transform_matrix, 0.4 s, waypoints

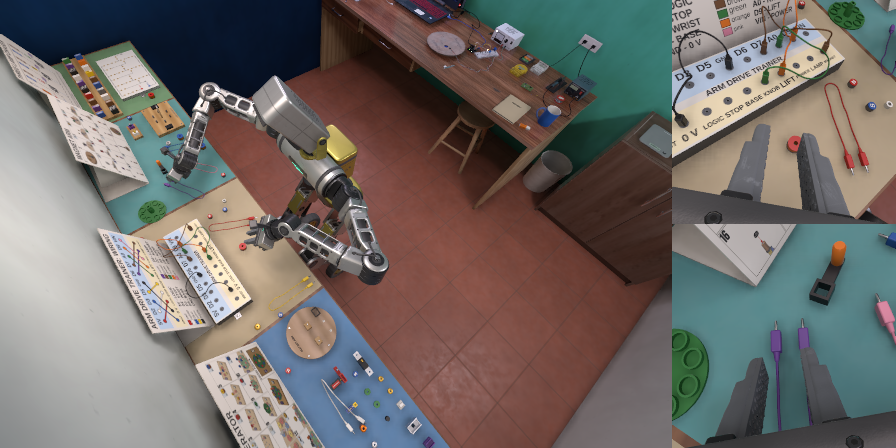R 497 -426 79, 39 -52 -76, -80 -60 0, 28. L 402 108 229, 51 -53 -67, -72 -70 0, 24. Base. Camera 515 620 1245, -34 -32 -88, -78 62 8
right matrix: 0.455 -0.802 0.386 0.497 -0.615 -0.597 -0.516 -0.426 0.645 -0.003 -0.765 0.079; gripper: 0.028
left matrix: 0.469 -0.718 0.514 0.402 -0.483 -0.696 -0.531 0.108 0.739 0.001 -0.674 0.229; gripper: 0.024
base: 0.000 0.000 0.000

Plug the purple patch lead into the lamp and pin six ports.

right matrix: 0.360 -0.876 0.321 0.497 -0.652 -0.483 -0.585 -0.453 0.667 0.001 -0.745 0.077
left matrix: 0.470 -0.718 0.513 0.402 -0.483 -0.696 -0.531 0.108 0.739 0.001 -0.674 0.228
